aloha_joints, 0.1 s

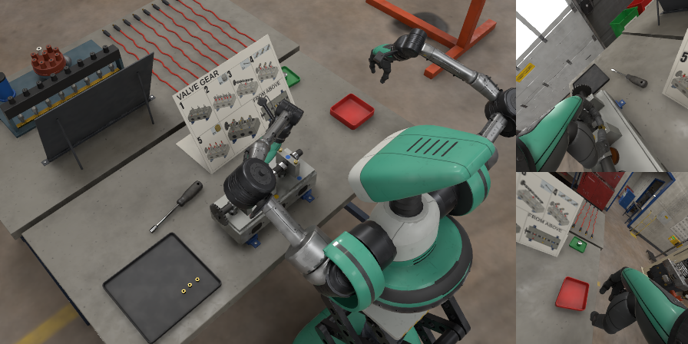R joints 123 87 -89 114 -102 86 -140, 471 -401 251, -1 0 -100, 97 -26 -1, 22, tips 15 21 124, 16 72 125, 6 44 74, -10 40 66, -21 39 60. L joints 130 14 -118 91 104 -105 151, 490 95 156, 0 0 -100, -6 -100 0, 0, tips 16 -36 106, 19 -56 108, 7 -45 63, -10 -43 56, -22 -41 51. Torso joints 226. Base. Camera -257 697 1404, 47 -38 -80, -65 -76 -2
[2.264, 0.248, -2.057, 1.583, 1.807, -1.838, 2.632, 0.00, 0.016, -0.036, 0.106, 0.019, -0.056, 0.108, 0.007, -0.045, 0.063, -0.010, -0.043, 0.056, -0.022, -0.041, 0.051, 2.153, 1.513, -1.553, 1.987, -1.789, 1.494, -2.438, 0.23, 0.015, 0.021, 0.124, 0.016, 0.072, 0.125, 0.006, 0.044, 0.074, -0.010, 0.040, 0.066, -0.021, 0.039, 0.060, 0.226, 0.000, 0.000, 0.000]

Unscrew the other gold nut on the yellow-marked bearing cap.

[2.218, 0.190, -2.061, 1.420, 1.948, -1.927, 2.845, 0.02, 0.016, -0.034, 0.106, 0.019, -0.056, 0.108, 0.007, -0.045, 0.063, -0.010, -0.043, 0.056, -0.021, -0.041, 0.051, 2.153, 1.514, -1.553, 1.988, -1.788, 1.494, -2.438, 0.23, 0.015, 0.021, 0.124, 0.016, 0.073, 0.125, 0.006, 0.044, 0.074, -0.010, 0.040, 0.066, -0.021, 0.039, 0.060, 0.227, 0.000, 0.000, 0.000]
